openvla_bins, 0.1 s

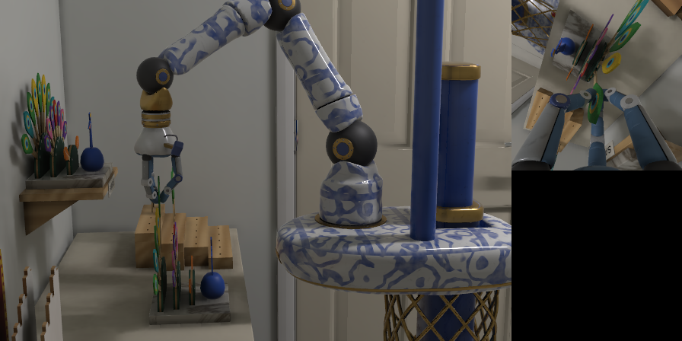R -204 54 1574, 0 98 20, -100 1 -8, 0, tips 0 -8 146, 6 4 146, -4 4 145. Base. Camera 1394, -1 -98 -20

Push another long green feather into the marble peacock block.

128 128 128 128 128 128 81 128 128 128 128 128 128 128 128 128 128 128 128
